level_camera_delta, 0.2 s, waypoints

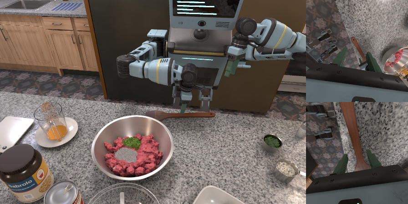R 131 741 847, -11 99 0, 1 0 -100, 56. L 344 546 863, -18 96 -21, -62 -27 -74, 58. Camera 798, -1 64 77, 100 2 0

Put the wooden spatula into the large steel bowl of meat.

R500529498499501499500
